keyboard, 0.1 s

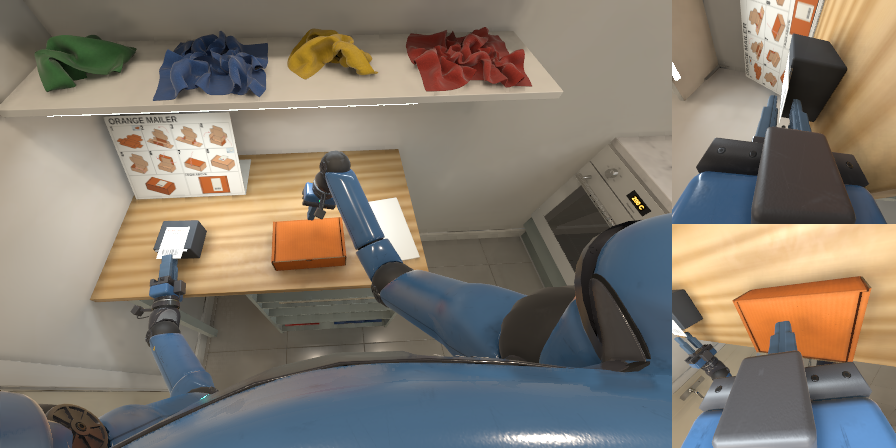R -78 714 476, -34 94 -3, 94 34 7, 0. L -516 780 347, -23 0 97, 0 100 0, 21. Base. Camera 854, 0 85 53, 100 0 0

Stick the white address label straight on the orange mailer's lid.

L> w2 x7
